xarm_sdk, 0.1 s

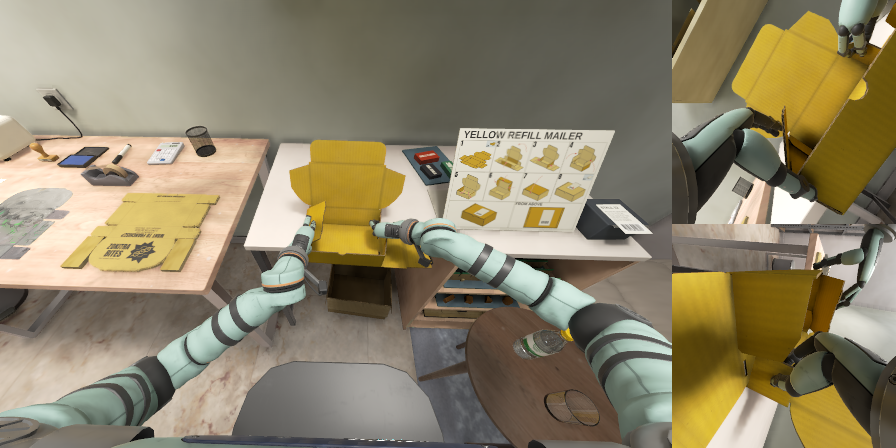R 533 -118 50, 77 3 -64, 0 100 5, 0, tips 12 34 104, 18 43 105, 1 43 104. L 460 88 82, 56 9 -82, -82 21 -54, 81, tips 13 8 104, 18 -86 105, 3 -87 106. Base. Head 1 47. Camera 103 1 574, 64 2 -77, 2 -100 0
right.set_servo_cartesian([533.3, -118.0, 50.0, 175.6, 50.3, 176.6])
right.set_gripper_position(0)
right.move_thumb(12.2, 33.7, 103.8)
right.move_index(17.5, 43.0, 105.4)
right.move_middle(1.2, 43.0, 104.2)
left.set_servo_cartesian([459.7, 88.3, 81.5, -146.8, 11.1, -97.2])
left.set_gripper_position(850)
left.move_thumb(12.7, 8.2, 103.7)
left.move_index(17.8, -86.1, 105.3)
left.move_middle(3.4, -87.1, 105.5)
base.move(0.0, 0.0, 0.0)
head.move(1.4, 46.6)

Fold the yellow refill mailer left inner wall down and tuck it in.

right.set_servo_cartesian([526.0, -118.6, 36.2, 175.8, 55.2, 177.3])
right.move_thumb(15.3, 59.6, 89.8)
right.move_index(15.5, 24.0, 94.4)
right.move_middle(4.2, 34.1, 99.8)
left.set_servo_cartesian([460.2, 88.1, 80.9, -146.9, 11.2, -97.2])
left.move_thumb(12.8, 8.3, 104.2)
left.move_index(18.8, -83.9, 105.9)
left.move_middle(3.4, -86.7, 105.5)
base.move(0.0, -0.1, 0.0)
